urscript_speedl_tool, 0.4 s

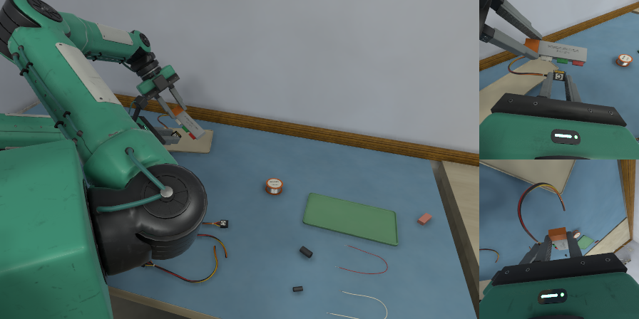R -165 476 932, 54 83 -12, 74 -40 54, 31. L -172 518 855, 59 42 69, 64 27 -72, 25. Camera 657, 2 57 82, 100 -4 0

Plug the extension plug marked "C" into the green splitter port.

speedl(in_tool([0.000, 0.000, -0.001, 0.00, 0.00, 0.00]), a=5) # right
rq_move(205) # right
speedl(in_tool([0.007, 0.002, 0.004, -0.01, 0.00, -0.01]), a=5) # left
rq_move(255) # left
